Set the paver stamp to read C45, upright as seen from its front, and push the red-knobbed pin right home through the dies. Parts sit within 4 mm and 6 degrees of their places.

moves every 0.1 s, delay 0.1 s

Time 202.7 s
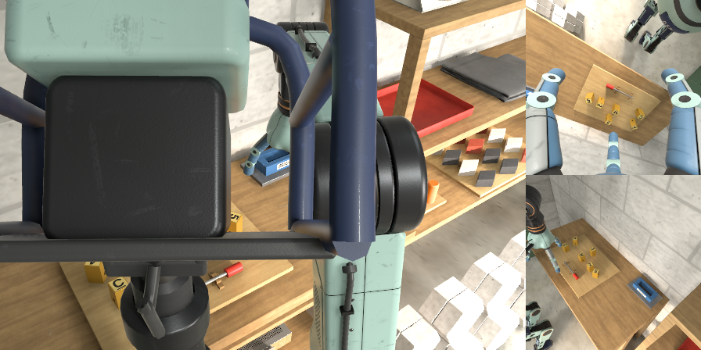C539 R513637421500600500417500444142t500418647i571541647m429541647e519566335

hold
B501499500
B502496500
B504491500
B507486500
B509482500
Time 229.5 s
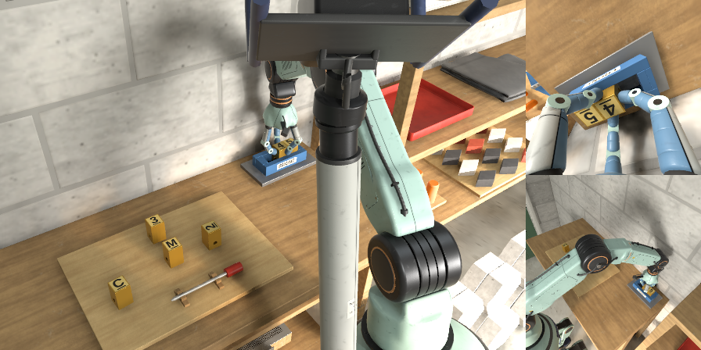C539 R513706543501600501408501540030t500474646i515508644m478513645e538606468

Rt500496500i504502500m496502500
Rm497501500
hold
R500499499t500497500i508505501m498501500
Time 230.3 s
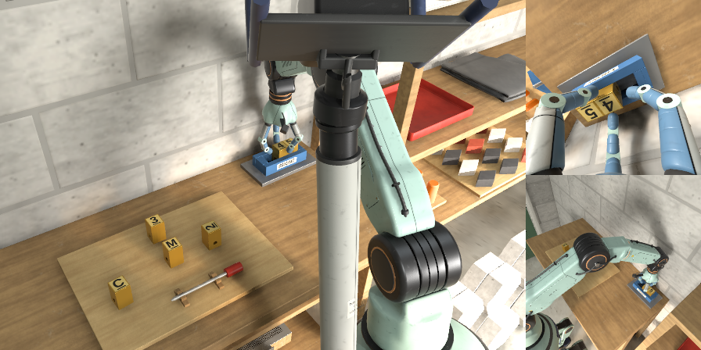C539 R512702542501600501408501540048t500467646i527515646m471516646e538605467

R479478470m499501500
R473485462
R470493459
R468499457
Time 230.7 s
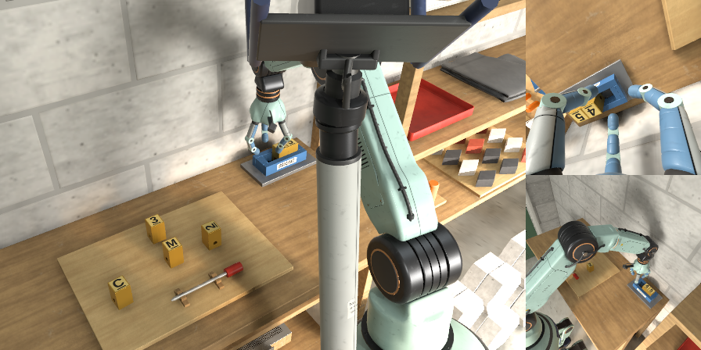C539 R503694528501600501408500540051t500466647i529517647m471517646e536594457

R467502456499499500500
R468502456
R468502456
R468502456
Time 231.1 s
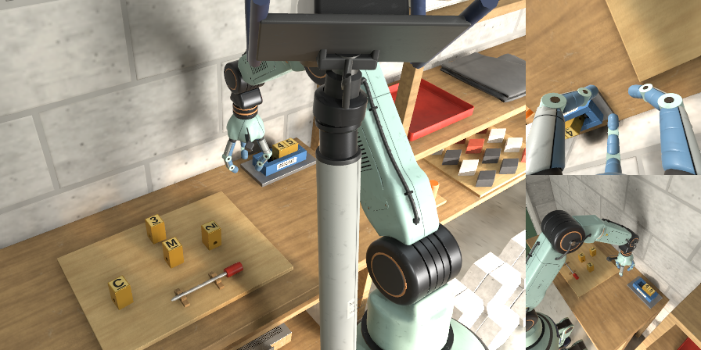C539 R489694508501600501408501539051t500466647i529517647m470517646e532588447

R468502456
R468502456
R468502456
R467502456499499501500
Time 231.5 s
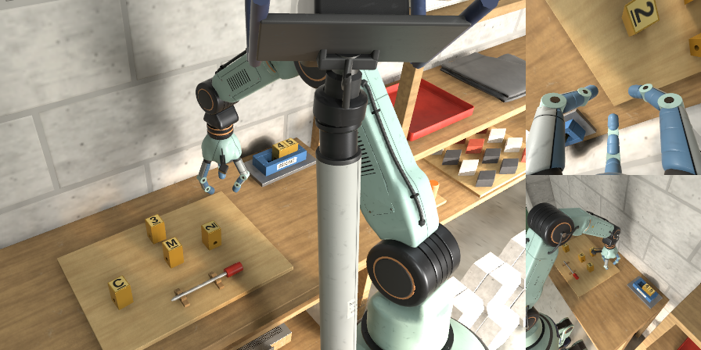C539 R476695488501600501408501539051t500466647i529517647m470517646e528584439

R467502456
R468502457
R468502456
R468503456
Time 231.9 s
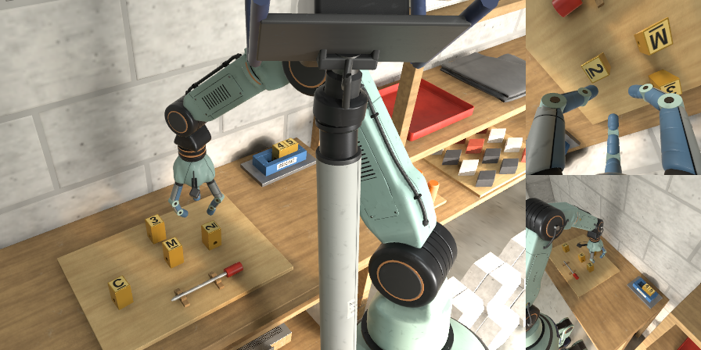C539 R462696467501600501408501538051t500466647i529517647m470517646e523583432

R468503456
R468502457
R467502456
R468502457499499501500
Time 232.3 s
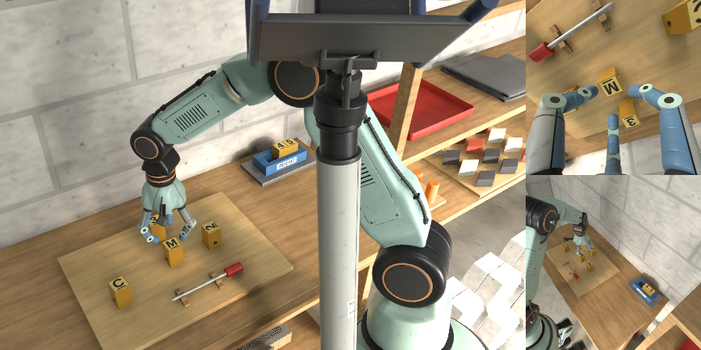C539 R448697447501600501408501538051t500466647i529517647m470517646e516585425

R467502456
R468503457
R471503461
R475502466
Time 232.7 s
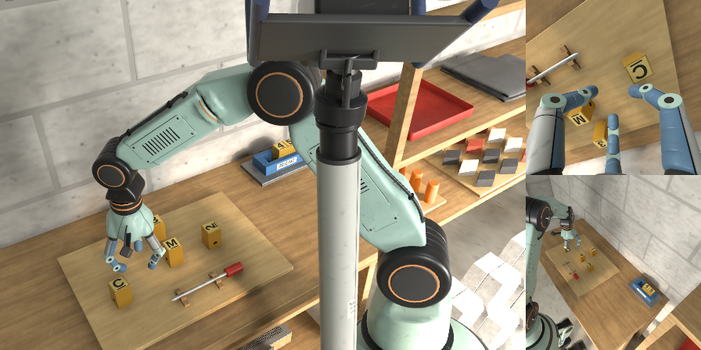C539 R435698428501600501407500537051t500466647i529517647m470517646e508588419

R482501475
R490501486
R495500493
R498500497
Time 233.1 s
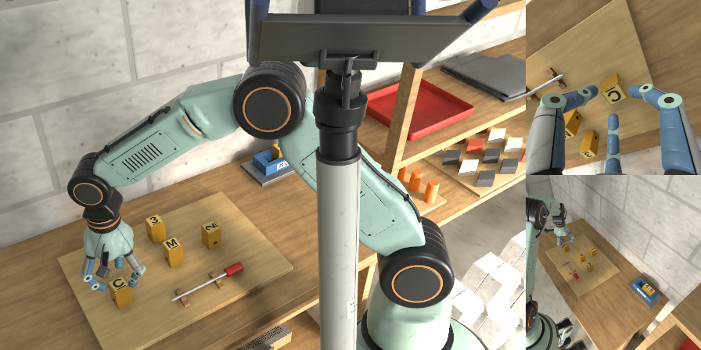C539 R428699418500600500407500538051t500466647i529517647m470517646e503592414

hold
hold
hold
R499507500500499500500
R497513499500498500500t500503500i497499500m503498500
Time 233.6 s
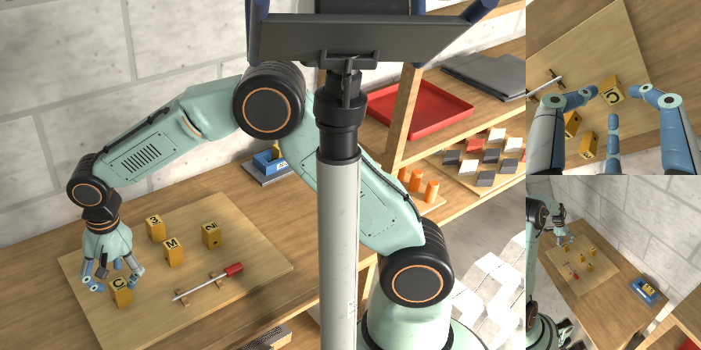C539 R428699417500600500407500537051t500466647i529517647m470517646e503592414

R498515499500498500500t500505499i495497499m505497499
R500513499t500505500i496498500m504498500
R500509500t500508500i493496500m507496500
R500504500t500507498i491495497m509495497
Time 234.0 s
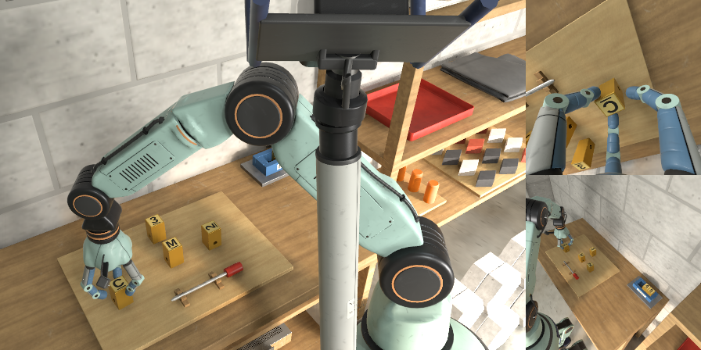C539 R427705417500600500406500535042t500471646i525515646m474515646e500594414

R500502500t500504500i497498500m503498500
Rt500501500i498499500m501499500
Rt500510497i491495497m511493496
Rt500519492i480489489m522487489
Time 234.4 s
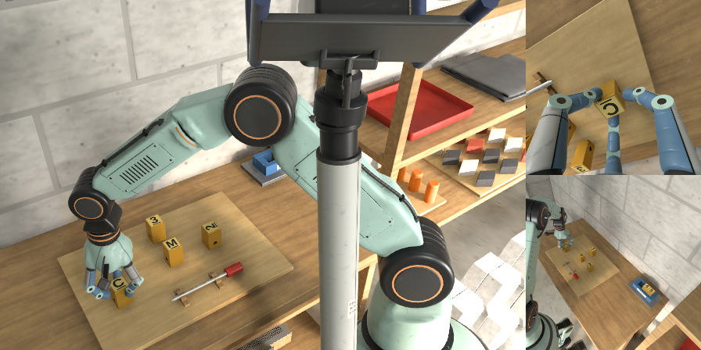C539 R427706417500600500406500535035t500473647i520512646m476514647e499595414

Rt500524488i476486484m528483483
Rt500520491i483490490m523484487
R500499500t500514494i490494495m515487492
R500493500m514486492
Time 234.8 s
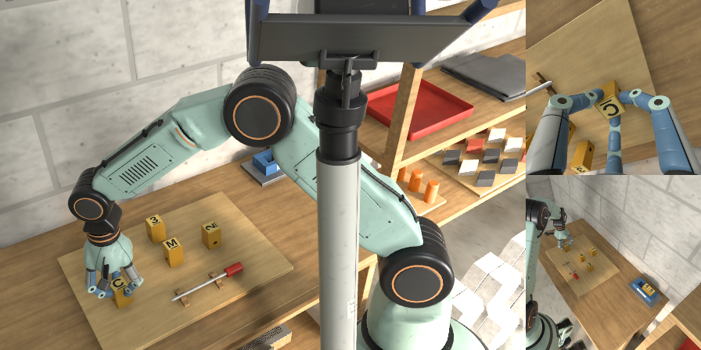C539 R427706417500600500406500535028t500476646i515509644m480515646e499595414

R500484501
R502471504t500516493i488493493m517484490
R506461509t500517492i485492491m519482488
R513460518t500519491i483491490m521481486
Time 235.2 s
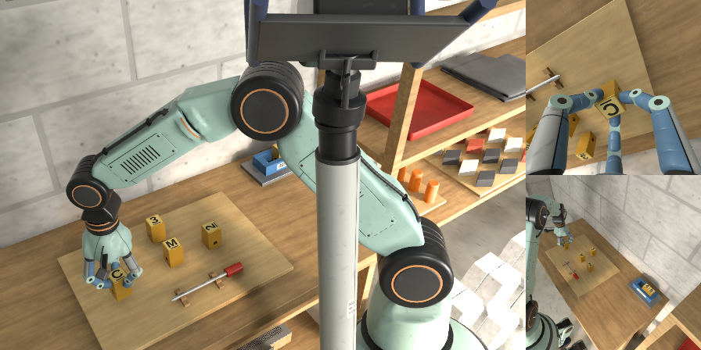C539 R428700418500600500406500535028t500476646i515509644m479515646e502592414

R519466526501501501500i484491490
R525478535i485491491
R529489541501501500500m521481486
R530497543502501500500
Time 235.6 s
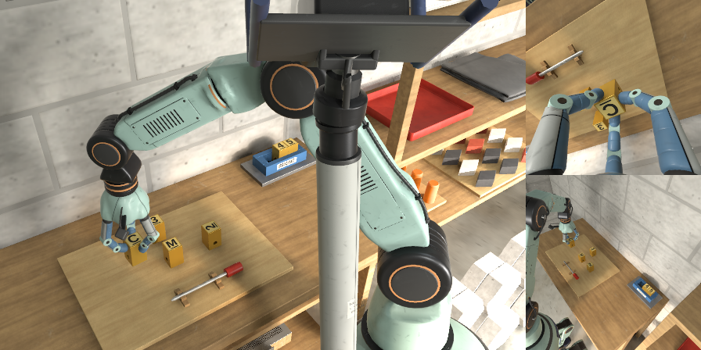C539 R437686431499600501407498536028t500476646i514509643m479514646e513584417

R532501544
R532503543502500500500m520480486
R531503543502501501500
R531502544
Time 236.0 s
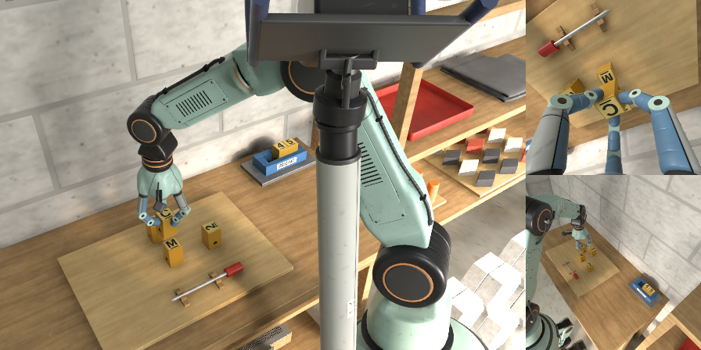C539 R450687452497600503407496537028t500476646i514509643m479514646e521581423

R531502544502501500500
R531503543502501500500
R531503544502501500500i486492492m520480486
R531502544502501500500
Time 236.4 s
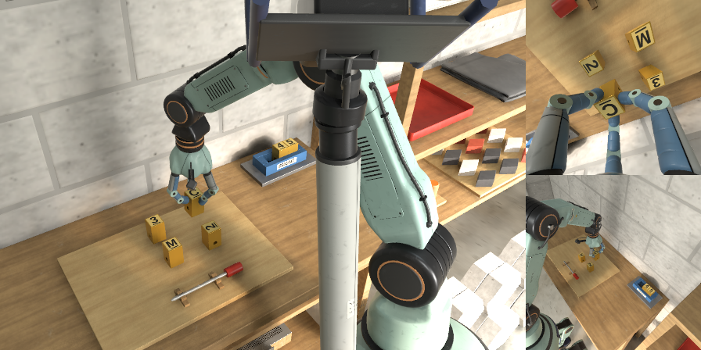C539 R463689472496600504408495538028t500475646i514508643m479513646e527580428

R531502544502501501500
R531503544502501501500
R532503544
R531502544502501500500
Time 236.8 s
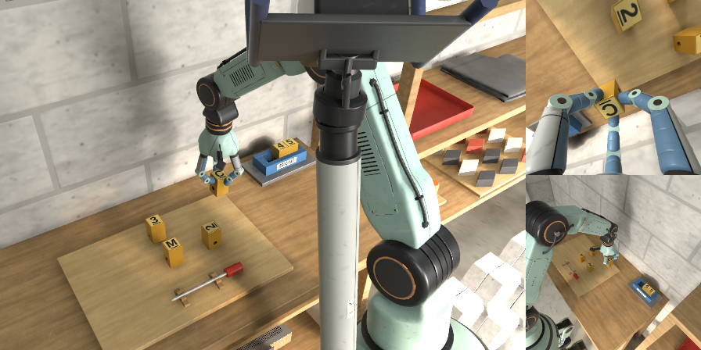C539 R476690492495600506408493539028t500475646i513508643m478513646e531581435

R531502544t500520491i487492493m520479486
R532503543502501501500
R531503543503501501500
R531502544
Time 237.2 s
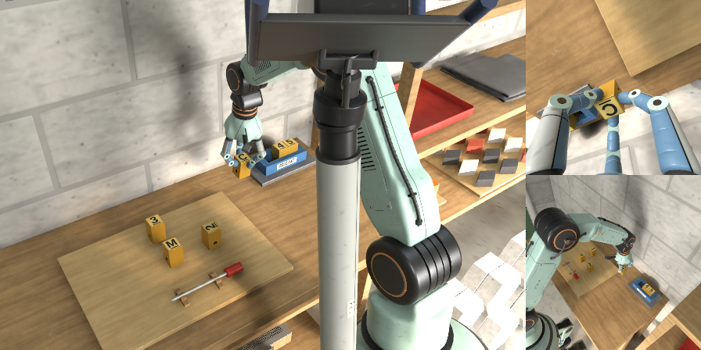C539 R489692512493599508409491540028t500475646i513508644m478513646e533585443

R531503543502501500500t500520491i488493493m520480486
R528503540
R524501535502501501500t500519491i489493494m519480487
R518500524
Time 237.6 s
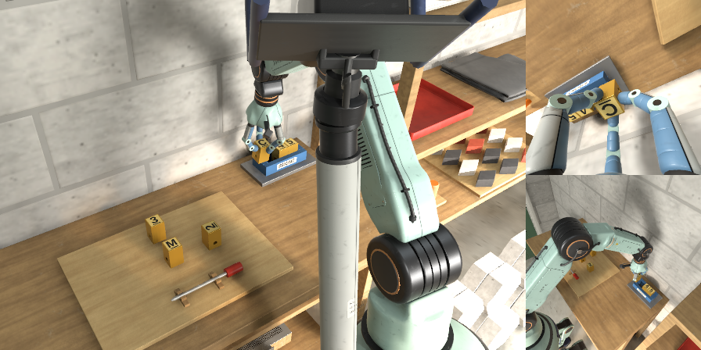C539 R501694531493599510409489541028t500475646i513508644m478512646e536591453

R511500514
R504499506
R502499503
R501500501i490494494m520480486
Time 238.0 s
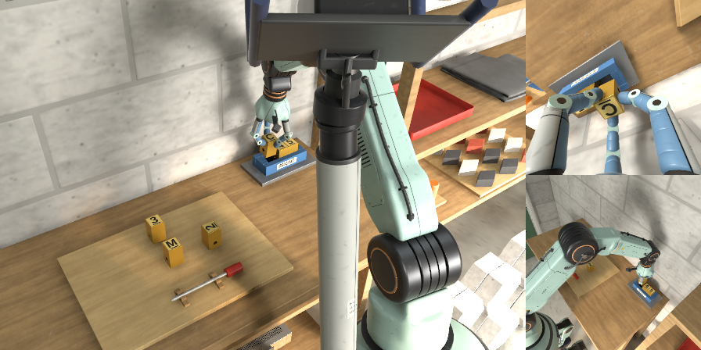C539 R505695537492599511410488541028t500474646i513508644m478512646e538594458

R500501500
hold
hold
R500498499
hold
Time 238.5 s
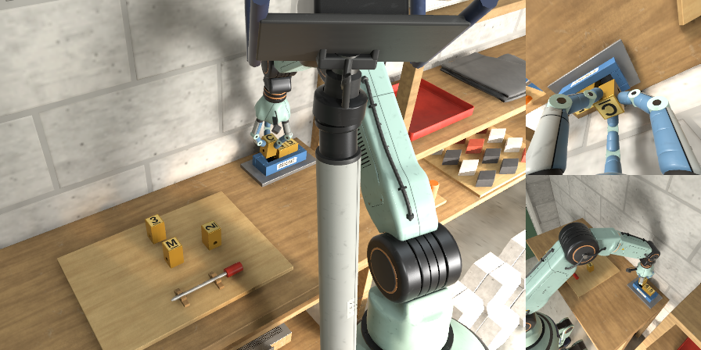C539 R505695537492599511410488541028t500474646i513508644m478512646e538594458

Rt499520491i491494495
R502500500501498499500
R504502500502496498500
R504503499502497498500
R502503499
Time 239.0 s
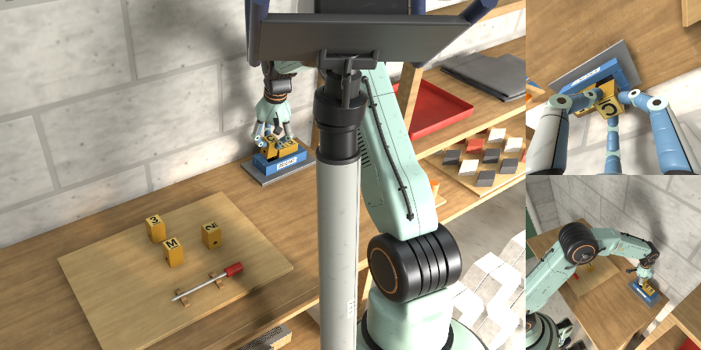C539 R506696537493599512408489538028t500474646i513508644m478512646e538594458

R501503499
R500502499t499520491i492494495
R501501498
R502500497
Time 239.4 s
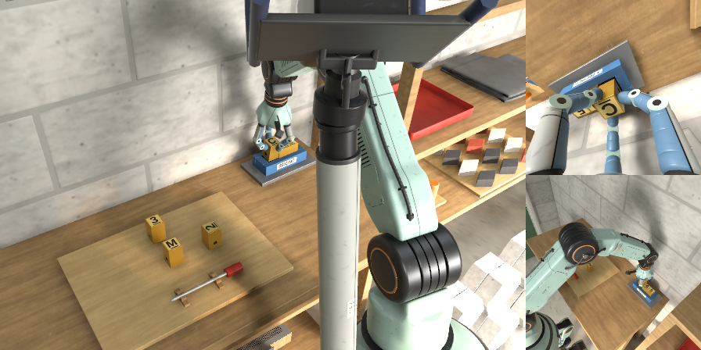C539 R507698537494599513408489537028t500474646i513508644m478512646e538594458

R502499498
R501499499499499500500
R499502500497499498500t499520491i493494496
R498504502496500497500
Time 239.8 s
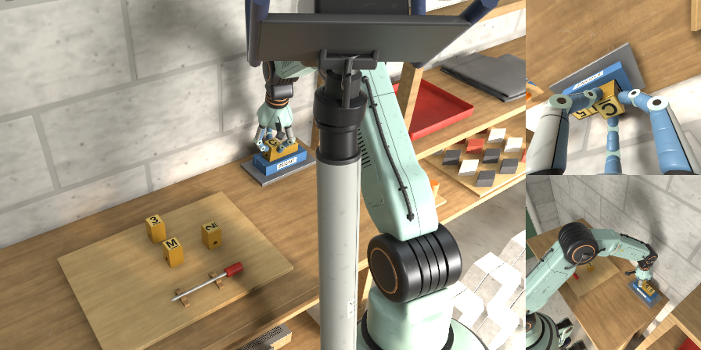C539 R507699536494599512408490537028t500474646i514508644m478512646e538594458

R499503502
R500500500499500499500
hold
hold
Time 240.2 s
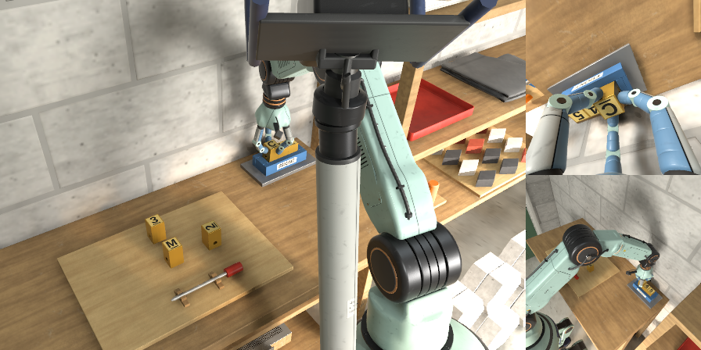C539 R507700537497600509407494537028t500474646i514508644m478512646e537597460

R499503502497500498500
R497508504494500496500t499520491i494495496m519480486
R497511503495500496500
R499509501497500498500
